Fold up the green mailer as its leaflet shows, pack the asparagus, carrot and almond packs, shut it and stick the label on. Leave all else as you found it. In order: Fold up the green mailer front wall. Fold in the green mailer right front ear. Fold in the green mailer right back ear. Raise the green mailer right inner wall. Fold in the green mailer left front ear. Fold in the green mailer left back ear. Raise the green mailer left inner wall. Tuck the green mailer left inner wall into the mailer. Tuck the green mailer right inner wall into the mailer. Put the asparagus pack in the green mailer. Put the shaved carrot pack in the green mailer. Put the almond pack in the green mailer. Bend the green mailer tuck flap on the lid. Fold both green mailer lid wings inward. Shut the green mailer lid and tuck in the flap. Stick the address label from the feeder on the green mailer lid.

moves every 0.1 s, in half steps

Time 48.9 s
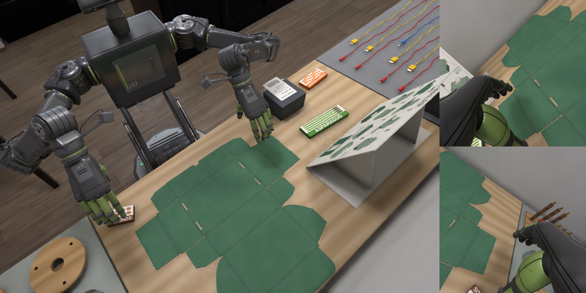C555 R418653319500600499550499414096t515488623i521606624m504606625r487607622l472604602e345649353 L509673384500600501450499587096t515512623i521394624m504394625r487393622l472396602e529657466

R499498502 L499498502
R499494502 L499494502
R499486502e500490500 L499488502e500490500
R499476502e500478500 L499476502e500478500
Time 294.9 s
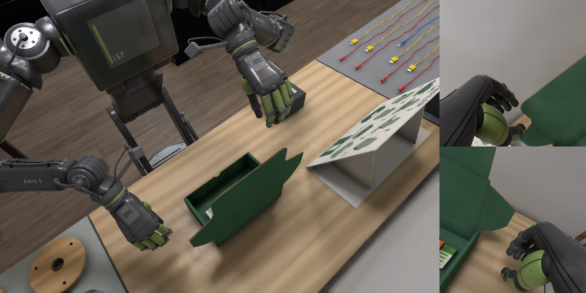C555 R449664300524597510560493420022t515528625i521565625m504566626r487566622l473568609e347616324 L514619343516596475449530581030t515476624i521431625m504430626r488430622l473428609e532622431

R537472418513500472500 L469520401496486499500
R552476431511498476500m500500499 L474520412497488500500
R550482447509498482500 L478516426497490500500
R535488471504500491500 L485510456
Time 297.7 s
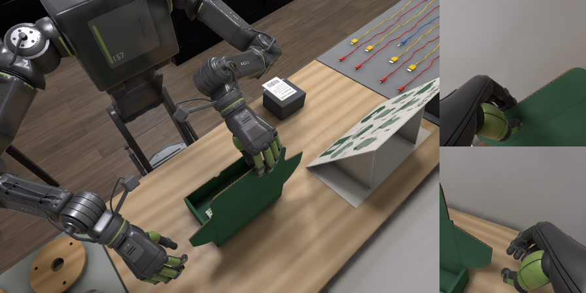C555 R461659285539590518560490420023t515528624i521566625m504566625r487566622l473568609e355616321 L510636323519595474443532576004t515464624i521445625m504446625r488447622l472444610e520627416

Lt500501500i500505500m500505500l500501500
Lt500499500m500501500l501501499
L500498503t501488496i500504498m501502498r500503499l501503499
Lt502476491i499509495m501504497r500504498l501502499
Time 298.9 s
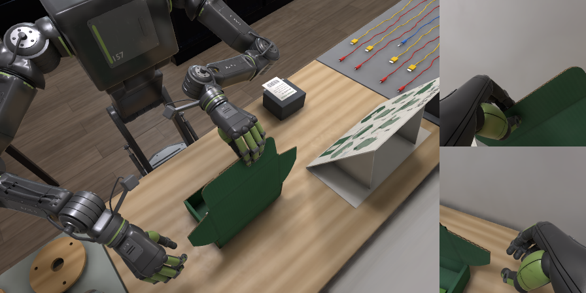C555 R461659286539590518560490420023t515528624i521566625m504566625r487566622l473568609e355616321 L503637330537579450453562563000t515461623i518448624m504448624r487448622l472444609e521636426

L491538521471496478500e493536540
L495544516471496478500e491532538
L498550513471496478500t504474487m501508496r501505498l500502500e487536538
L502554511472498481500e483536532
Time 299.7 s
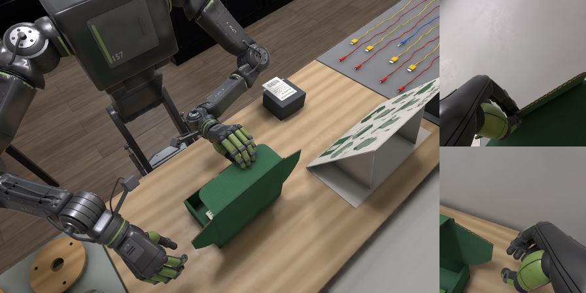C555 R461659285539590518560490420023t515528624i521566625m504566625r487566622l473568609e355616321 L501649334557531424481595525000t515461623i518448624m505447625r487447622l472446609e515649438

L508544499471498478500e477518490
L510544497472498481500e473516482
L510542497476500485500i501514494l500501500
L510536497484500488500
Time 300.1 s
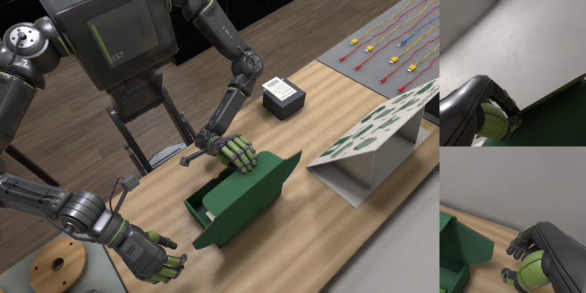C555 R461659285539590518560490420023t515528624i521566625m504566625r487566622l473568609e355616321 L501654332560504420497600504000t515460623i518447625m505445626r487446623l472447609e510651434

L508526499492500494500
hold
L506514502504500505500
L505512504505500506500t503479491i502513495m500509496r501506498l500501500
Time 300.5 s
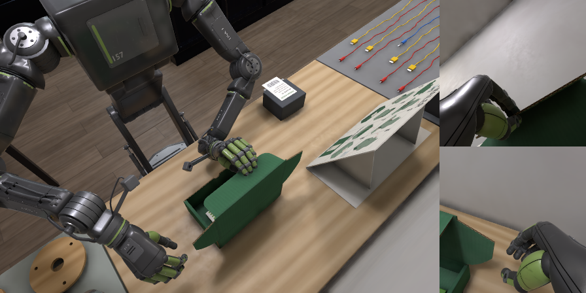C555 R461659285539590518560490420023t515528624i521566625m504566625r487566622l473568609e355616321 L502655332560500420500600500000t515460623i518446625m505444626r487445623l473448609e509652432

R502498501 L504506505512500511500t501493498i501504499m500503499r500502499
L501496508520500517500t500501500i499499500m500499500r500499500l500499500
L500486510524500521500t500503500i499497500m500497500r500497500l500496500
L500480510526500519500t500505500i499496500m500495500r500496500l500495500
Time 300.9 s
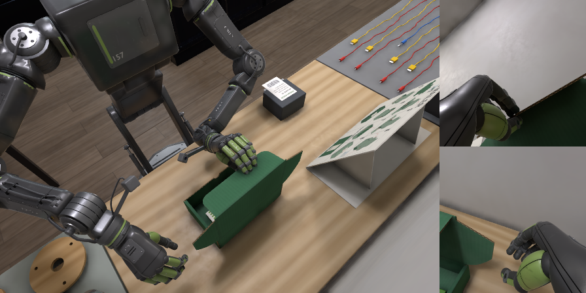C555 R461659285539590518560490420023t515528624i521566625m504566625r487566622l473568609e355616321 L501653333559517421489599513005t515462623i518443626m505442626r487442623l473446609e511652436

L499478512522500517500t500511500i500490499m500491499r500488498l500486500
L498478509519500514500t500508501i501490499m499491499r500489498
L500476507521500516500i502491499m499493499r501491498l499491500
L498470506522500517500m499496499r501499500l500496500e516484499
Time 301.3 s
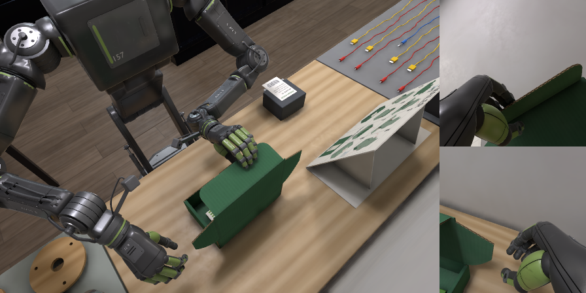C555 R461659285539590518560490420023t515528624i521566625m504566625r487566622l473568609e355616321 L501649335556537426478593529025t515471624i519431625m504431625r487431621l472433609e514650439

L498464506524500521500i503499500r501502500e516480492
L496456509527500523500i502503501m500502500r500503500
L485446524529502522500m500504501
L484440538529502522500i500503500
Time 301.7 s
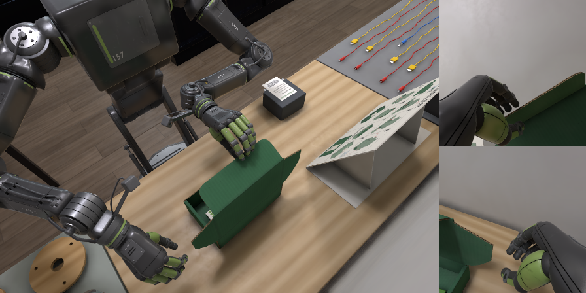C555 R461659285539590518560490420023t515528624i521566625m504566625r487566622l473568609e355616321 L498639338548560436463580548023t515471624i522433626m504433625r487434621l473432609e517646437

L518452546531506521500m500502500e537464508
L557466548531512519500e561446542
L585474547530514517500e571434569
L596480545528514519500e564426581
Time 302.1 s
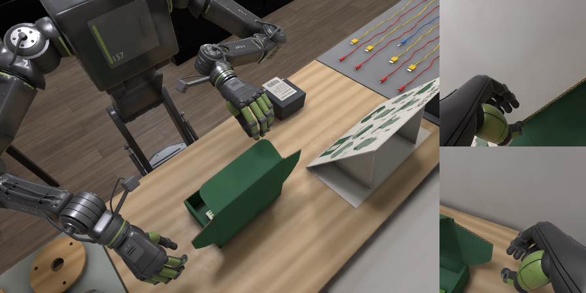C555 R461659285539590518560490420023t515528624i521566625m504566625r487566622l473568609e355616321 L512633348533579449458561567022t515471624i521434625m504434625r487434621l473432609e529636445

L596490542527512523500e553426585
L592504537525510527500e537436581
L587522528519508532500e521454571
L580538520513504535500e511468558
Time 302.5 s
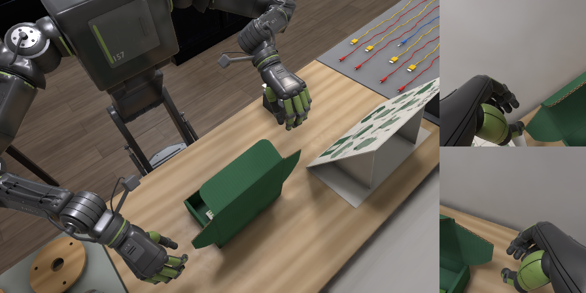C555 R461659285539590518560490420023t515528624i521566625m504566625r487566622l473568609e355616321 L531636356511592462452539579022t515471624i521434625m504434625r487434621l473432609e537622463

L578548516511502536500
L574552511509500537500
L561566499507500538500
L548576483503498535500
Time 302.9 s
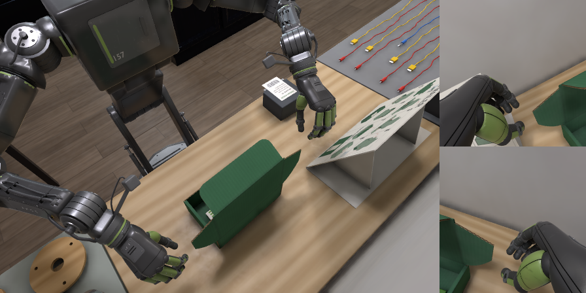C555 R461659285539590518560490420023t515528624i521566625m504566625r487566622l473568609e355616321 L546650357485593468444519581022t515471624i521434625m504434625r487434621l473432609e538619469

L533574477501496531500
L523560477499496524500
L510534487499498514500
hold
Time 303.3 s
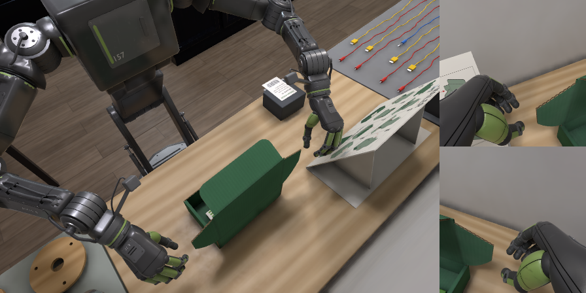C555 R461659285539590518560490420023t515528624i521566625m504566625r487566622l473568609e355616321 L550661353471590467440510579022t515471624i521434625m504434625r487434621l473432609e536624464

hold
hold
L499498502
R512498507t500504500i500496500m500496500r500496500l500496500 L486500499500496500500t500496500i500504500m500504500r500504500l500504500
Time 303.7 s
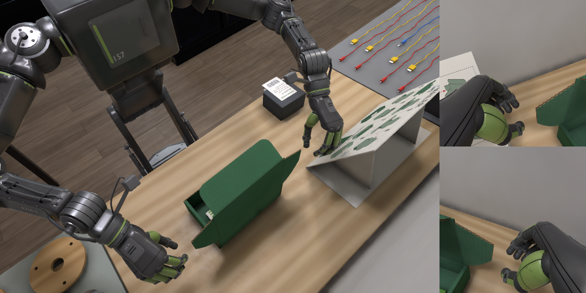C555 R461659285539590518560490420023t515528624i521566625m504566625r487566622l473568609e355616321 L549661353472590467439510579022t515471624i521434625m504434625r487434621l473432609e536624464

R536498515e530502493 L464502495498486499500
R551496526500502497500t500501500i501500500m500501500 L450500487498484499500t500497500i500504500
R549496535498504499500t501507498i500497499m500499499 L449498474498488499500t500496499
R534498531500504500500t500501500i500499500m500499500 L462496474498492499500t500501500i500499500
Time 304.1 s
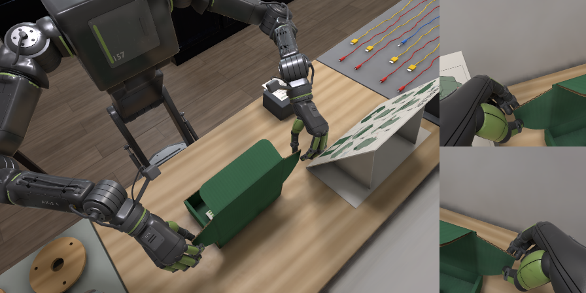C555 R472659291540590517558490419015t515533623i521562625m504563624r487562622l473564609e362618320 L539661348475590463432511573013t515467624i521439625m504438625r487438621l473436609e535628461

R515498514t501507498i499495499m500497500 L481496488500496500500t500501500i499500500
Rt501511497i500494499m500496500 Lt500501500
Rt500497501i500502501m500501501 Li500501500
R498496503t499499501i500501500m501500500r500495500l500495500 L499498502t500496500i500504500m500505500r500505500l500505500
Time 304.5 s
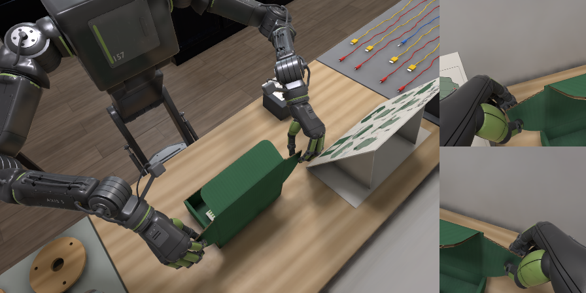C555 R473659292540590517558490419008t516538623i521559625m504561625r487562622l473564609e364619320 L538661348476590463431511572014t515468624i521439625m504438625r487438621l473436609e534629460

R499498504t500503499i500498499m500498499r500494500l500494500 L497498500
Rt501513495i500492497m500495498 Lt500496500i500504500m500505500r500505500l500505500
Rt500500501i500498501m500496500r500495500l500495500 Lt500496500i500504500m500505500r500505500l500505500
Rt499492503i500505502r500494500l500494500 Lt500496500i500504500m500505500r500505500l500505500
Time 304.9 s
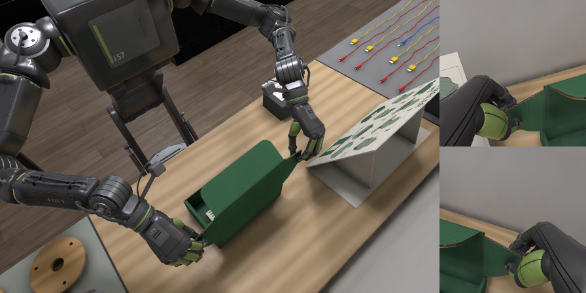C555 R473659292540590517558490419002t516540622i521557625m504558624r487555622l473557610e364619320 L538661347476590463431511572003t515463624i521444625m504445626r487444622l473443609e534629459

Rt499493502i500504501m500502501r501500500l500499500 Lt500496500i500505500m500505500r500505500l500505500
Rt500504499i500497499m500499500r501500500l500500499 Lt500496500i500505500m500501500r500504500
Rt501514496i500492498m500497499l500501500 Lt500497499i500501499m500502499r500505500l500504500
Rt500503501i500497501m500496501r500497500l500498500 Lt501491497i500503498m501503498
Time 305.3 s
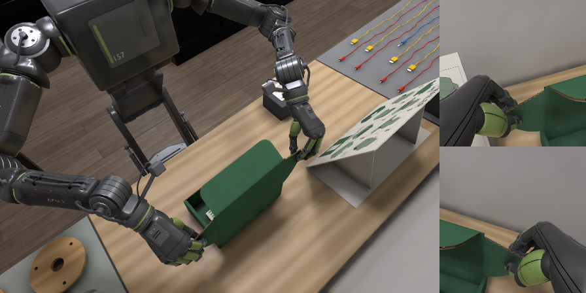C555 R473659292540590517558490419000t515541623i521556624m504557625r488554622l473556609e364619320 L538661347476590463431511572000t515462625i521446625m504446626r487450622l473448609e534629459

Rt500495502i500502501m500496501 Lt501485494i500506497m501505497
Rt500499500i500500499m500500499r500500499l500500499 Lt502484493i499508497m501506497
Rt501508497i500496498m500499498l500501500 Ll500501500
Rt502515494i500493497m500499498 Lt501485494i499508497m500507497
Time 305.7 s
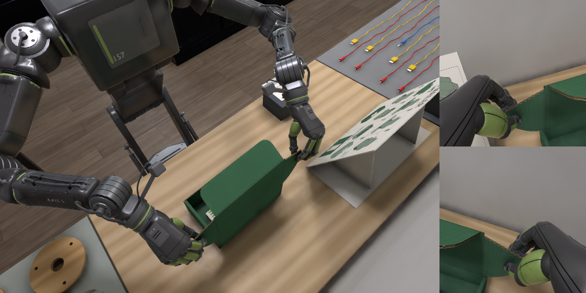C555 R473659292540590517558490419000t516540623i521555624m504556625r488553621l473555609e364619320 L538661347476590463431511572000t515459623i520446625m505446626r487452622l473449609e534629459

Rt501515495i499493498m500496499r500499500l500499500
Rt501512495m500495498
R500496503t501511496i499493498l500499500 L497498500
hold
R500496503 L496498499
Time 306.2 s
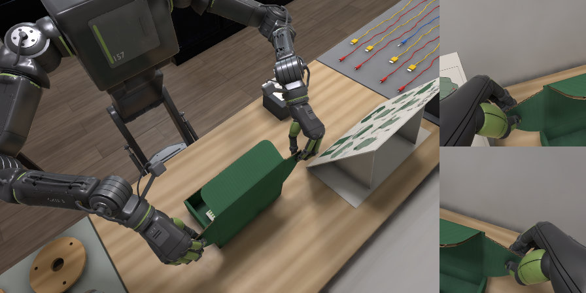C555 R473659292540590517558490419000t515542623i520555625m504556625r488552621l473554609e364619320 L538661347476590463431511572000t515460624i521447625m504447626r487452622l473450609e534629459

R500498507500508500500i500493497 L492498504502492501500
R495498514502524501500 L487498510502478501500
R490498523503534502500 L482498514500468503500
R489498527503536502500 L479498514502462504500
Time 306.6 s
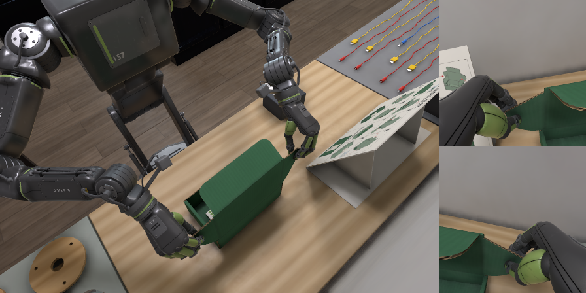C555 R471659295541590511542492409000t515542623i521555624m504556625r488552621l473554609e364621321 L536661349482590461420509559000t514460624i520447625m504446626r487452622l473450609e533632459

R491498528504536501500t502512496r500498499 L475498513502464504500
R494498531504534501500 L469500511502466504500e487518478
R499498534503528500500 L466500509500470503500t504485495
R504498538503522500500 L464498505500476503500
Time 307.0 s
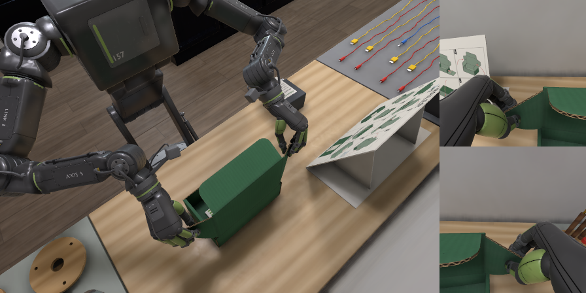C555 R470659300543590502519494402000t514543623i521556624m504556625r488551621l473554609e367625322 L531661352490590458408507537000t514459623i520446625m504446626r487452622l473450609e530636455

R508498539503516500500 L462500501499484504500
R512500537502512501500t502510496i500490497 L462502497500490503500t503487495i500510496
R513500532500506500500e526504499 L465502493502494501500
R515502526500502500500 L470502490
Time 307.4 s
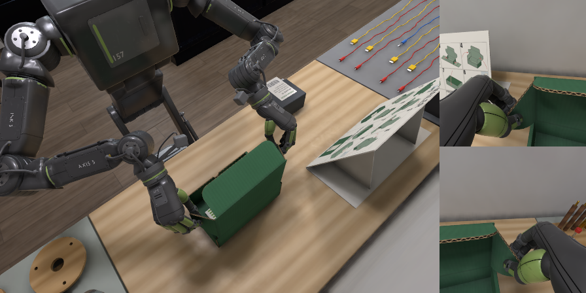C555 R471659306543590499510494401000t518542623i521559626m504552623r488550620l473554609e372627323 L525661351493590458405506530000t518459624i521443626m504451624r487452622l473450609e527639451

R508502519502498501500t499506498i500494498m500501500 L478504496t499493498i500506498m500501500
R498504513502494501500t498501500i500499500m500502501 L488506506499504502500t498499500i500501500m500498501
R492504507500488500500t497499499i500501499m500504501r500502500l500502500 L497506510500512500500t498501500i499499500m500495502r500498500l500498500
R491504498500480500500t497497500i500504500m500506501r500505500l500505500 L506504509500520500500t498503500i499497500m500493501r500495500l500495500
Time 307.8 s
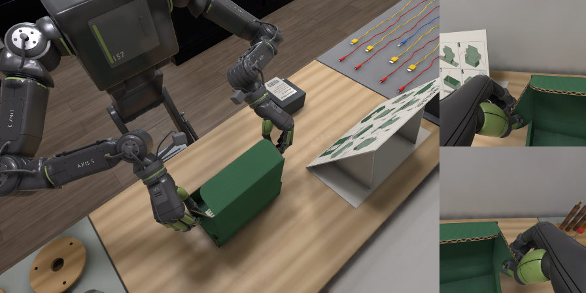C555 R471659307543590501515494401003t518540624i521560625m504554624r488551620l473555609e371627323 L524661352491590458406507535001t518461625i520441626m504448625r487451621l473449609e527639452

R490502490498470499500t497489500i500510500m500512501r500511500l500515500 L512502507500528497500t497510499i500489500m500486500r499483500l500487500
R489500482498466499500t497472500i500523499m500518501r500522501l500523500 L521500506498534496500t497524499i500481499m500476500r499473500l499475500
R491500476497464498500t499475500i500524498m500521501r500526501l499518501 L525498504498536496500t498524499i500474497r500477500l499476501e523466540
R495498474497462498500t500483500i500518498l500515500 L526498499498538496500t499517500i500481497m500486500r501487500l500485500
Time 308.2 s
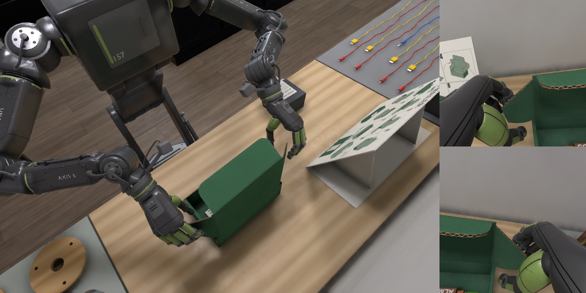C555 R469660303542590511541492409049t515516624i521584624m504575625r488575622l472577610e362623322 L529662353482590461419509557046t515483624i520419625m504425625r487425622l472424610e531634460

R487494468497466498500i500502500m500509500l500508499 L534496505497534498500i501494499m500492500r501491500l500490499
R475490461497474498500i500495501 L542492517498528499500i501503501
R477490455497476498500 L550488513497524498500
R494490448494474495500 L552488494494526495500l500498500
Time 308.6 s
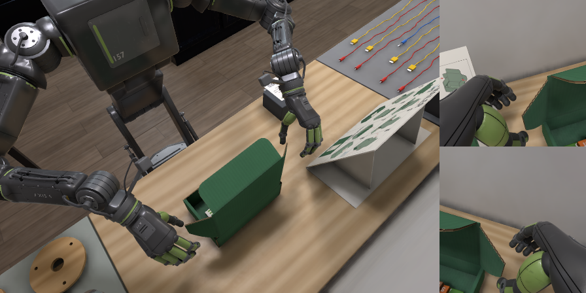C555 R466658294540590517559489420054t515512624i521582625m504581625r488581621l473583609e356618321 L538660355475590463433512573053t515487624i521419625m504420625r487419622l472417609e535627467

R510492447490476493500 L547492481492524494500
R517494455490480493500e522488491 L539494475490520493500
R513496470494486495500 L524494481495514494500
L509494494498506496500
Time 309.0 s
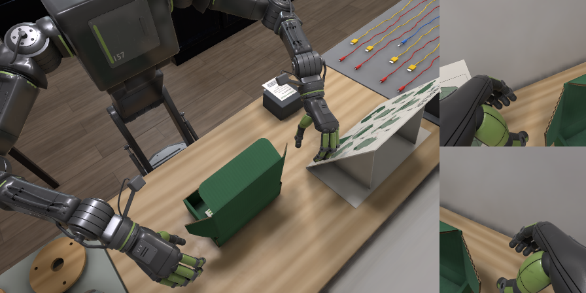C555 R469658285542589518569482429054t515512624i521581625m504581625r488581621l473583609e360615320 L546659350474589462444518581053t515487624i521419625m504420625r487418622l472416609e536624464

L499496502498502499500
hold
hold
hold
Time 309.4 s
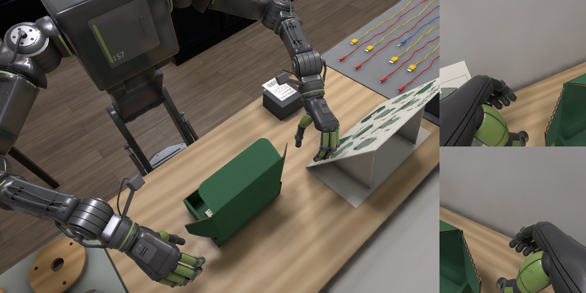C555 R469657285542589518568482429054t515512624i521581625m504581625r488581621l473583609e360615320 L546659350474589462445519581053t515487624i521419625m504420625r487418622l472416609e536624464

R509498522495492496500 L479498494495506496500
R517494540492486491500 L460496490490514493500
R519494547493488492500 L451496488492512494500
R521496546496494495500 L450496490494508498500
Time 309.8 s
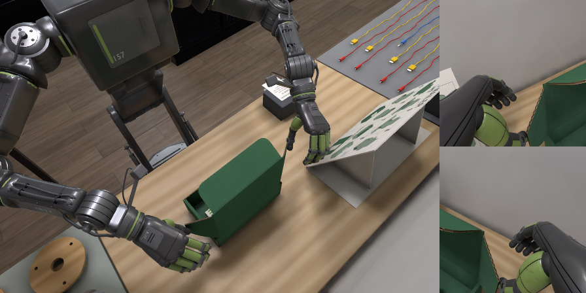C555 R472657293544588517573476436054t515513624i521581625m504581625r488581621l473583609e359617320 L538659348475588459452525584053t515487624i521419625m504420625r487418622l472416609e536626464

R517498550 L449496494
R512498554498498499500 L447498500498502499500
R511496548496498495500 L450498500495500496500
R514494541493500490500 L458496496489500494500
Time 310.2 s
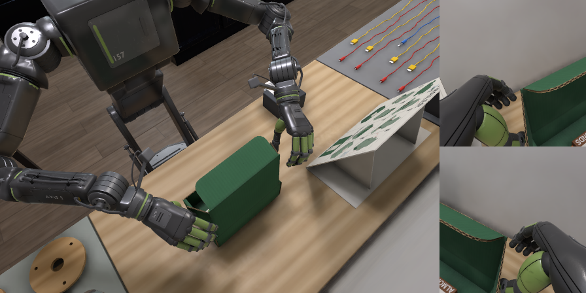C555 R476657303547587515573472437054t513512624i521581625m504581625r488581621l473583609e359620321 L528659347476587457453529584053t513487624i521419625m504420625r487418622l472416609e534629464

R513494532490500487500 L466494495483500492500
R508496526486500485500 L474496498480500490500t503500501
R496502525484498481500t504501500 L478504509477500487500t504500501
R484512528483498477500 L479512521475500486500
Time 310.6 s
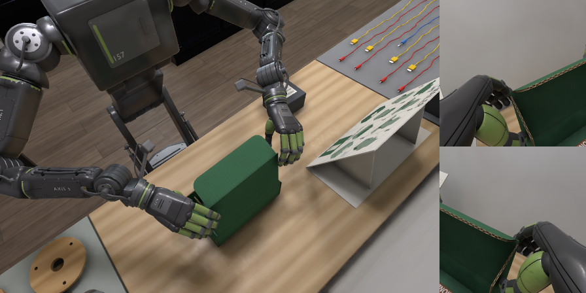C555 R477657308558581506569456442053t514513624i521581625m504581625r488581621l473583609e357627325 L522659347483581444457545578053t514487625i521419625m504420625r487418622l472416609e530636468

R475520529479498474500t504500501 L477520527471502485500t504500500
R474524531477496470500 L475524529468504483500
R477528530477496470500 L478528529468504483500
R478532526477496470500 L481532528468504483500
